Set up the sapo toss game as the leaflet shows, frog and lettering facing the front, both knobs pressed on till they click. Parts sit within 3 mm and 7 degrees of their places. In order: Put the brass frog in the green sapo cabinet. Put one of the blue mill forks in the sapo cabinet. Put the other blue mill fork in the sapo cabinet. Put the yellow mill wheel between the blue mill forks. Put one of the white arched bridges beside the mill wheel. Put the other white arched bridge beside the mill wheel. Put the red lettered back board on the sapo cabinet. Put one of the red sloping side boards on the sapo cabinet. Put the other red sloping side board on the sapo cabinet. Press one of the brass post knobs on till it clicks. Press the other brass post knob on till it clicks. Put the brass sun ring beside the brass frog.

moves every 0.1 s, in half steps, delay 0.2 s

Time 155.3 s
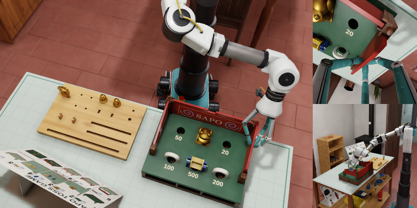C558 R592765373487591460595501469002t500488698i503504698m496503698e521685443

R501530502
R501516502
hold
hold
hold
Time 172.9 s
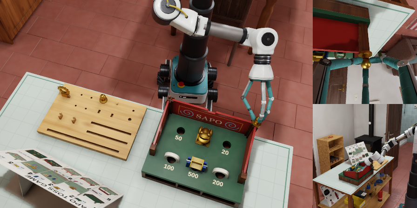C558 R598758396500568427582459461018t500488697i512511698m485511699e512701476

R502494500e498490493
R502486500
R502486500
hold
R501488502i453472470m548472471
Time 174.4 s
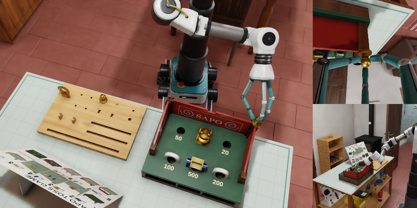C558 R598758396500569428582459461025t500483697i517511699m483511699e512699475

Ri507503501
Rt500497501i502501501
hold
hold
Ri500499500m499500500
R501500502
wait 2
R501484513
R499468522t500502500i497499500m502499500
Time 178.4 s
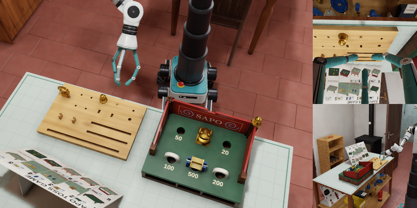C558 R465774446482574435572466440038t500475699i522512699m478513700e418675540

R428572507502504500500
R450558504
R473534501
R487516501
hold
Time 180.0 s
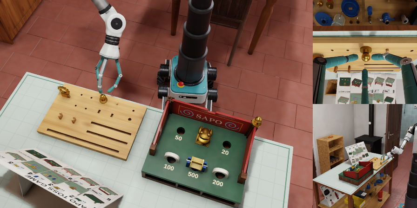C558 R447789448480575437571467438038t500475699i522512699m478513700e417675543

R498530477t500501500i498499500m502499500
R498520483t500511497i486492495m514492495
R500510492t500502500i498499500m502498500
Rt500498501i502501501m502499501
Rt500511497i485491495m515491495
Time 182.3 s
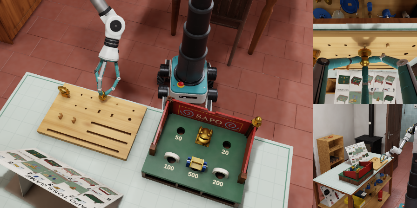C558 R446788443479574436571467438017t500484697i512509698m488508698e418675542

R517458496
R539430491
R560414484
R582406477e502488476
R597408473
R610414472
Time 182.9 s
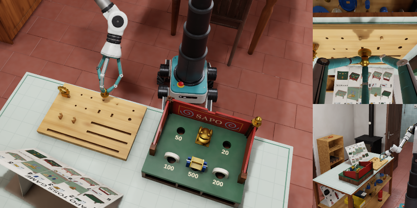C558 R451779442479574436571466438017t500484697i512509698m488508698e417673542

R617422469
R621428468500502500500
R624432467
R626436467e545536410
R628440466e553534402
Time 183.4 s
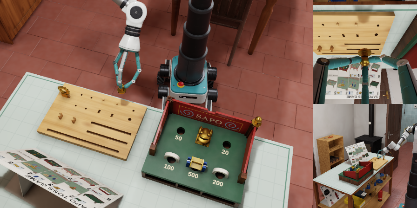C558 R472763436479574436571466438017t500484697i512509698m488508698e420676532

R630446464e562534398
R632452465e571536398
R630460464e578536400
R626470467e583534407
R606486473e574530426
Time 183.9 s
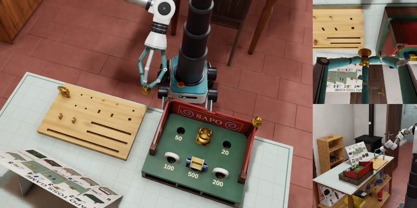C558 R497752428479574436570466438017t500484697i512509698m488508698e432684512

R581502481t500534485i455470470m546473470e558524449
R550512490
R526516496
R510512500
hold
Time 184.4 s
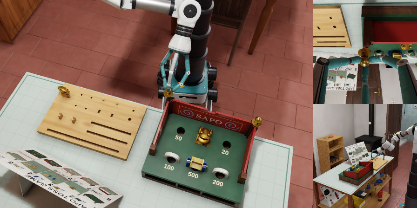C558 R517750423478574436570467437017t500484697i513508698m489508698e447690497

R501502502
hold
hold
hold
hold
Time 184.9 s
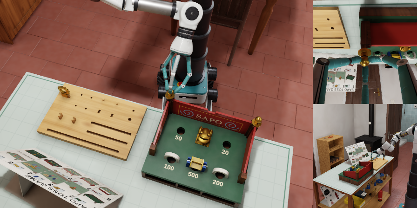C558 R518752422479574436570466437017t500484697i513508698m489508698e447692496

hold
hold
R501498502i454471470m545472471
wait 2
R501502502501500496500
R501504502503500495500
R500510502
R501514502
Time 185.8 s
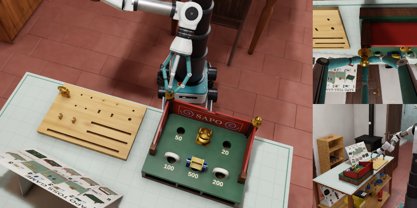C558 R517752423479574436570466437017t500484697i513508698m489508698e447692497

R501518502
R503520503
R503522503
R503522503
R501522502
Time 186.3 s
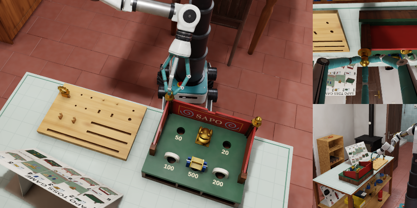C558 R517756423480576437570466437017t500484697i513508698m489508698e447692498

R501528502
R501528502t500533486
Rt500536484i455472472m546472471
R502516500
R502504500
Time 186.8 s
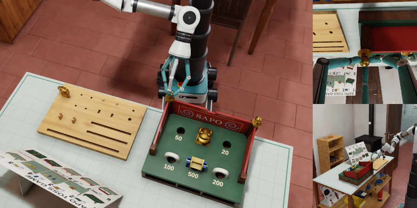C558 R517757423480574436570465437017t500485697i512509697m487508698e447694499

R502496500
R504488501
R503488503
R503488503
Rm545473472
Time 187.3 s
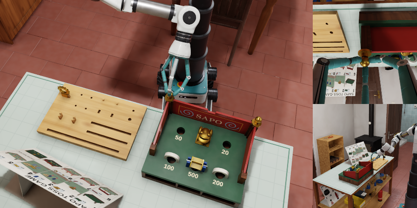C558 R517757423480575437570466437017t500485697i512509698m488508698e447694498

hold
hold
R503496503t500519493i475485489m524486489
R503500503t500501500i500500501m500500501
R504502501t500499500i501500500m499501500
Rt500499500i501501500m499501500
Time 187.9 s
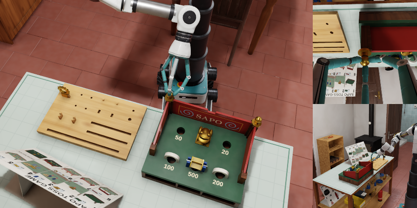C558 R517757423481576438570466437017t500485697i513509698m489508698e447693498

Rt500499499i501501499m499501499
Rt500499499i501501499m498501499
Rt500491501i508504500m490505500
R501500502t500488502i508504501
Rt500491502i507503501m493503501
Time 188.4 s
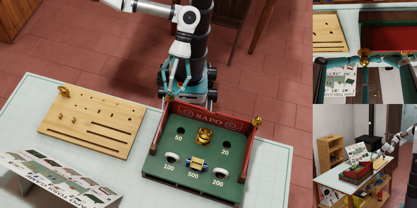C558 R517757423481575437570466437024t500481697i515510698m486510698e447694498

Rt500499501
Rt500502501
hold
R504488507m499500500e494490500
R506472518e492486500
R500454527500500498500t500505500i497498500m504498500e480478505
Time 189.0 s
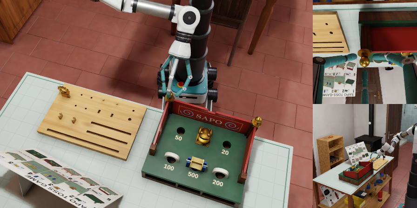C558 R517757423481576437570466437043t500472699i524514699m476514699e447694499

R483440535501502496500m504498500e465472518
R452440537503506488500t500505500i497498500m504498500e437460546
R414450538507512479500t500504500i497498500m504498500e408444580
R384468537512518470500i497498500e390428611
R366486533514522462500t500509497i490494497m511494497e386418634
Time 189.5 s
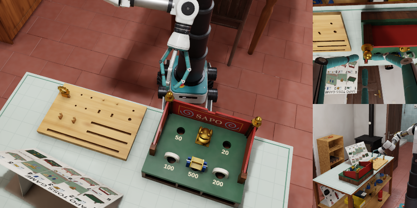C558 R515749427482576438568464436035t500477699i521513699m480512699e442690501

R359500529514524460500t500499500i500499500m500499500e396412643
R357510526516526459500t500497501i501500501
R356514524518526459500i504502502
R356520524518528461500
R356524522520528462500
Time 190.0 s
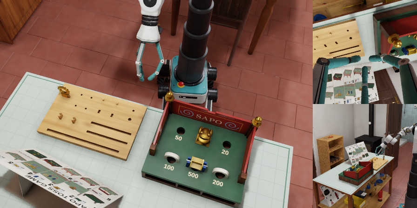C558 R490748434493585447548457424026t500480699i517509699m484509699e422675525

R356528522519528464500
R355528520521528464500
R355532520521528464500
R355534518523530465500
R357536518525530467500
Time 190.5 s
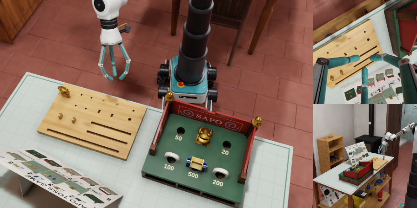C558 R461754439507591460521459411028t500479700i518510699m482510699e414660545

R359538519527530467500
R361542519527530467500
R364546518528528470500
R366548516528528470500e513532433
R372552516528528472500
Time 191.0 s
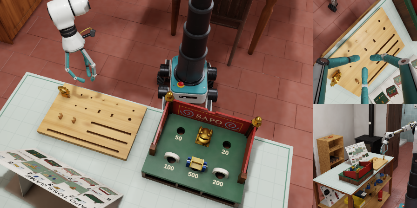C558 R432762443522594473494474404028t500479700i518510699m482510699e413657548

R379554513527526476500
R396554513521520481500
R421548511516514487500
R448536510510510494500
R475520508
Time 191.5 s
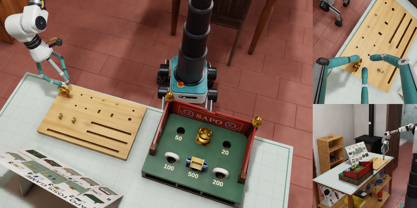C558 R407773446537592485473495404028t500479700i518510699m482510699e417665533

R490508508504502501500
hold
hold
hold
hold
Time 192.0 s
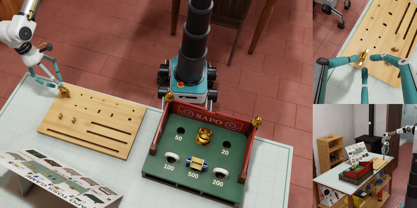C558 R400779448539591488469501405028t500479700i518510699m482510699e421671525

hold
hold
R505494503
hold
R505492503
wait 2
